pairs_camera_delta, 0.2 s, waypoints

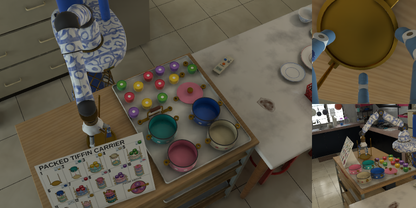R -271 151 1521, 0 55 83, -91 35 -23, 98, tips 0 -56 151, 53 28 151, -49 27 152. Base. Camera 1419, -1 -55 -84

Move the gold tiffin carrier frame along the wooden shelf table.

position x=+7 y=-28 z=+9 rotation rx=-0.1 ry=-8.6 rz=-13.2 grip=-46 thumb thumb_x=+0 thumb_y=+14 thumb_z=-2 index index_x=-30 index_y=-15 index_z=-4 middle middle_x=+27 middle_y=-14 middle_z=-5
